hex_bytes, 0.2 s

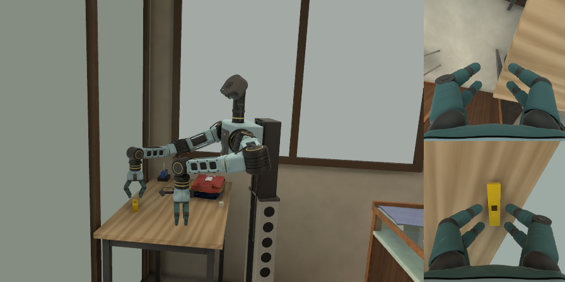R -384 572 1661, 0 100 0, -97 0 -23, 37, tips 18 -27 131, 19 26 130, -19 26 131, -19 -26 131. L -106 533 1267, -1 100 0, -15 0 99, 45, tips 18 30 131, 19 -31 131, -19 -31 131, -19 31 131. Base. Camera 1450, 1 16 99, 100 -4 0

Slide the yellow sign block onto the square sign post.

7FE7F88447F67FD7F3A4C80080080080080080080080080080080080080080080080080080099C800800800800800800800800800800800800800800800
